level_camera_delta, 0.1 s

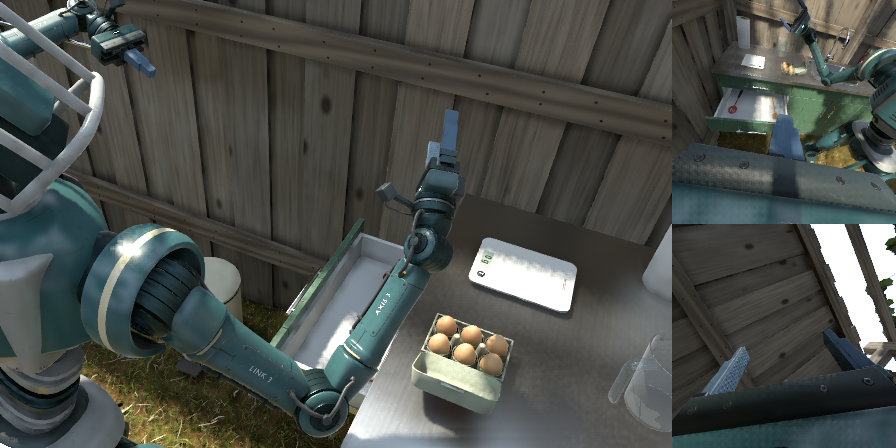R 207 476 842, 14 -53 84, 3 -84 -54, 104. L -381 538 1170, 78 38 -51, -55 0 -84, 0. Camera 1169, 3 63 78, 100 -5 0

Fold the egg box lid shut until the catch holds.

R505508495530509524500 L500500500500500500501
